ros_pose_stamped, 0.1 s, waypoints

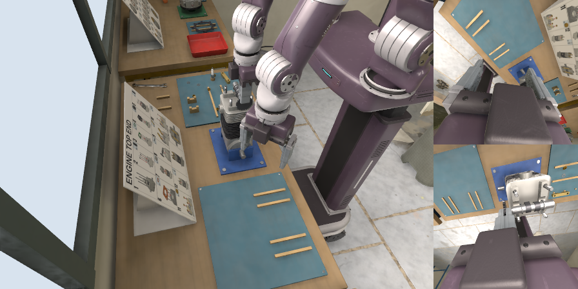R 389 60 283, 0 0 -100, 1 -100 0, 3. L 399 269 282, 0 0 -100, 70 -72 0, 94. Base. Camera 587 657 787, -12 -65 -75, -98 21 -2
right_pose: {position: {x: 0.3887, y: 0.0597, z: 0.2834}, orientation: {x: -1.000, y: -0.003, z: 0.002, w: 0.002}}
right_gripper: {position: 0.0034}
left_pose: {position: {x: 0.3988, y: 0.2687, z: 0.2819}, orientation: {x: 0.927, y: 0.375, z: 0.001, w: 0.001}}
left_gripper: {position: 0.0940}
base: {forward: 0.0000, left: 0.0000, turn_left: 0.000}

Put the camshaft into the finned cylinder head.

right_pose: {position: {x: 0.3894, y: 0.0590, z: 0.2611}, orientation: {x: -1.000, y: -0.002, z: 0.000, w: 0.000}}
right_gripper: {position: 0.0003}
left_pose: {position: {x: 0.3987, y: 0.2688, z: 0.2819}, orientation: {x: 0.927, y: 0.375, z: 0.002, w: 0.001}}
base: {forward: 0.0009, left: 0.0005, turn_left: 0.000}
